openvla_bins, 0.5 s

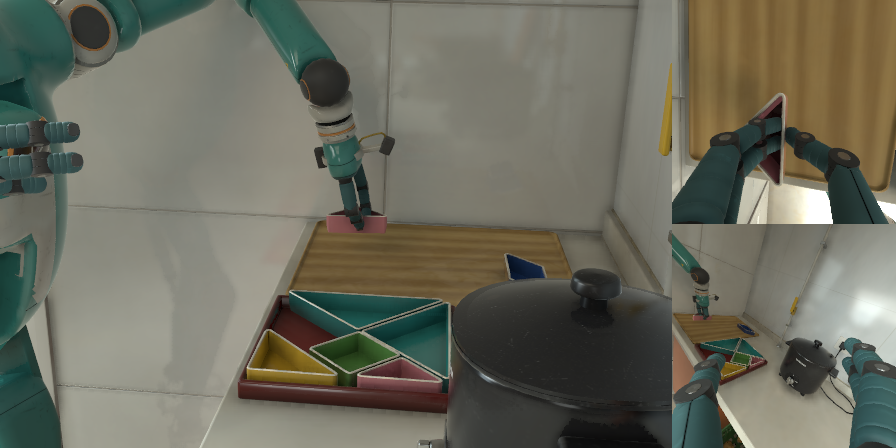R -237 -46 694, 87 -8 48, 47 -14 -87, 126, tips 0 -75 146, 12 74 147, -12 74 147. L 37 -8 1384, 23 87 44, -9 47 -88, 0, tips 0 8 144, 12 -9 146, -12 -7 146. Base. Camera 521, 1 -95 -32

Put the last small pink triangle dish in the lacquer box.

128 128 128 128 128 128 255 128 128 128 128 128 128 128 128 128 116 139 76 126 194 150 1 128 128 129 128 128 128 128 128 128 128 128 128
